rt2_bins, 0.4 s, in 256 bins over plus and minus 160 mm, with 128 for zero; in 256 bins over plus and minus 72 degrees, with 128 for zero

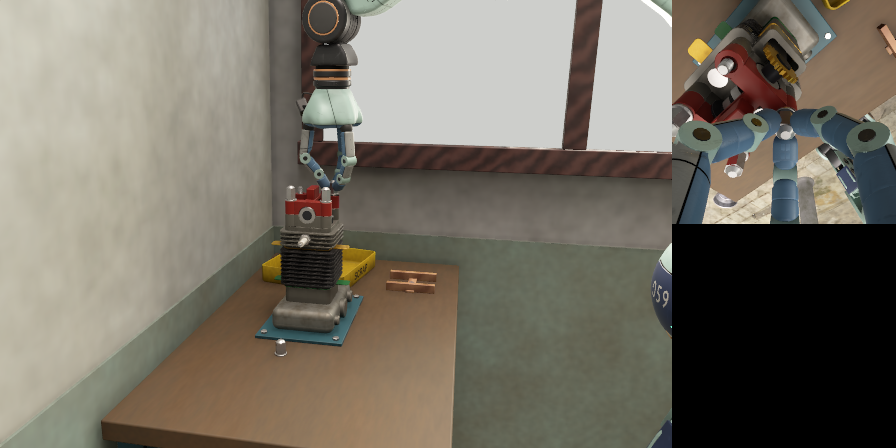R 551 -193 233, -1 -1 -100, -99 -11 1, 8, tips 0 -11 146, 10 8 146, -10 7 146. Base. Camera 520 792 411, 2 -97 -25, -100 -3 1

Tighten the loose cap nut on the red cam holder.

0 128 128 128 128 128 105 255 128 120 132 137 134 134 119 133 134 128 128 128
